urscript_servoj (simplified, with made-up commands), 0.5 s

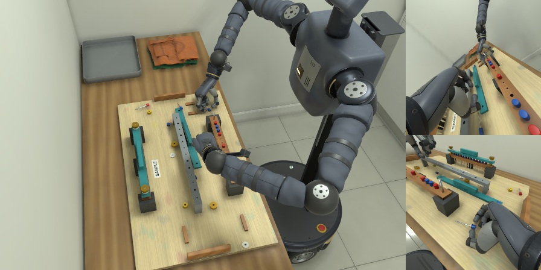R joints 52 74 -88 120 57 -20 50, 411 -191 22, -14 48 -86, 96 28 0, 10, tips 17 29 106, 18 65 108, 6 44 74, -10 40 66, -22 39 59. L joints 64 50 -78 96 124 -48 -68, 499 90 109, 2 -36 -93, -1 93 -36, 9, tips 17 -30 107, 18 -64 108, 6 -43 74, -10 -40 66, -21 -40 59. Torso joints 688. Base. Camera 721 911 1143, -16 -65 -75, -97 23 1
right: servoj([0.9009, 1.2881, -1.5436, 2.0934, 0.9896, -0.3413, 0.8750])
right: rq_move(228)
right: set_thumb([0.017, 0.029, 0.106])
right: set_index([0.018, 0.065, 0.108])
right: set_middle([0.006, 0.044, 0.074])
right: set_ring([-0.010, 0.040, 0.066])
right: set_little([-0.022, 0.039, 0.059])
left: servoj([1.1194, 0.8658, -1.3589, 1.6724, 2.1701, -0.8295, -1.1816])
left: rq_move(231)
left: set_thumb([0.017, -0.030, 0.107])
left: set_index([0.018, -0.064, 0.108])
left: set_middle([0.006, -0.043, 0.074])
left: set_ring([-0.010, -0.040, 0.066])
left: set_little([-0.021, -0.040, 0.059])
set_torso([0.688])
set_base([0.000, 0.000, 0.0000])

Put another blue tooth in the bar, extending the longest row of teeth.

right: servoj([0.8657, 1.2641, -1.5273, 2.0655, 0.9248, -0.3408, 0.9296])
right: rq_move(229)
right: set_index([0.017, 0.065, 0.108])
right: set_middle([0.006, 0.044, 0.075])
right: set_little([-0.021, 0.039, 0.059])
left: servoj([1.1197, 0.8638, -1.3591, 1.6697, 2.1702, -0.8305, -1.1817])
left: rq_move(232)
left: set_little([-0.021, -0.040, 0.060])
set_base([0.000, 0.000, 0.0001])
